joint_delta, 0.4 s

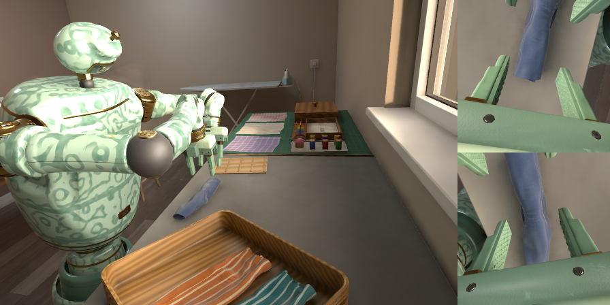R joints 100 -5 -85 100 117 -105 47, 380 134 98, 0 17 -99, 100 0 0, 57. L joints 76 70 -58 139 124 -98 6, 377 208 98, 0 -34 -94, -100 -1 0, 56. Torso joints 199. Base. Camera 753 -664 454, -31 89 -33, 95 30 -8

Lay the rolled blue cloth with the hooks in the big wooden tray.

R486503491505482507498500 L481498495501474513493500 B500500500
